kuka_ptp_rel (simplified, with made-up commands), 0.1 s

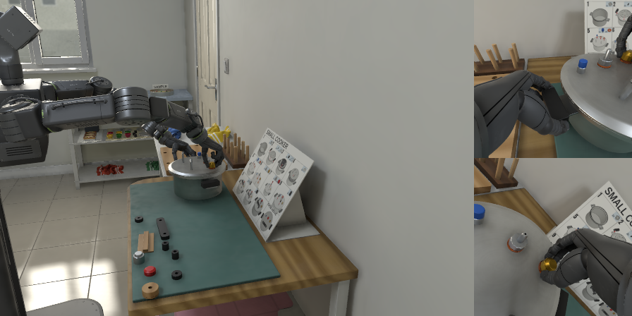R joints 101 27 -119 79 70 -48 67, 659 -136 133, -2 0 -100, 100 -1 -2, 17, tips 13 23 104, 21 53 106, 5 54 105, -8 34 50, -18 33 45. L joints 90 35 -117 89 44 -16 108, 611 53 91, 0 -64 -77, -100 -1 1, 61, tips 13 -10 104, 18 -83 105, 4 -84 105, -11 -78 102, -23 -79 90. Torso joints 711. Base. Camera 184 -1386 624, 40 86 -33, 91 -42 0

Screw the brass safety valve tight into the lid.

R: PTP_REL {A1 -0.91, A2 -3.44, A3 0.45, A4 -3.64, A5 1.59, A6 -7.18, A7 8.92}
R: GRIP(2.4)
R: SET_thumb({thumb_x -1.2, thumb_y -4.1, thumb_z 1.5})
R: SET_index({index_x 0.8, index_y 1.4, index_z 0.7})
R: SET_middle({middle_x 0.5, middle_y 2.0, middle_z 0.6})
L: PTP_REL {A1 -0.06, A2 0.05, A3 0.07, A4 0.05, A5 -0.10, A6 -0.05, A7 0.03}
L: GRIP(44.9)
L: SET_thumb({thumb_x 0.0, thumb_y -1.5, thumb_z -0.4})
